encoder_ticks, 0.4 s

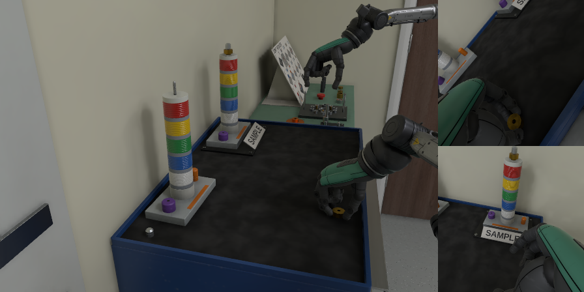R joints 53 96 -48 131 -96 44 -121, 426 -252 171, 7 49 -87, 99 -14 0, 39, tips 15 9 125, 15 84 126, 6 44 74, -10 40 66, -21 39 59. L joints 54 69 -74 139 38 -61 52, 362 129 17, 1 -1 -100, -91 42 -1, 16, tips 15 -30 125, 24 -62 126, 6 -61 125, -10 -41 59, -21 -39 54. Torso joints 351. Base. Camera 399 823 461, 26 -87 -41, -96 -28 -3
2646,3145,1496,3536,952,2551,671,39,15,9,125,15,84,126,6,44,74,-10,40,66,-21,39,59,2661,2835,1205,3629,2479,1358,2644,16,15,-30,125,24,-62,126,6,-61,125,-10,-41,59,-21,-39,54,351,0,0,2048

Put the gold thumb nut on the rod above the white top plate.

2645,3144,1496,3535,951,2551,671,39,15,9,125,15,84,126,7,44,74,-10,40,66,-21,39,59,2718,2832,1258,3629,2582,1307,2621,1,17,-48,119,22,-51,123,6,-53,122,-10,-42,56,-21,-40,52,351,0,0,2048
